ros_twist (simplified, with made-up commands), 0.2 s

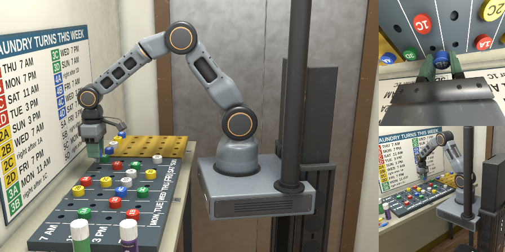R 522 -47 93, 0 -1 -100, 19 98 -1, 32. Base. Camera 328 1158 540, -9 -95 -29, -99 10 -2

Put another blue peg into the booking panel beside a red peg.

twist: {linear: {x: 0.039, y: 0.114, z: -0.025}, angular: {x: 0.00, y: 0.00, z: 0.00}}
gripper: {position: 0.022}
cmd_vel: {linear: {x: 0.000, y: 0.000}, angular: {z: 0.00}}
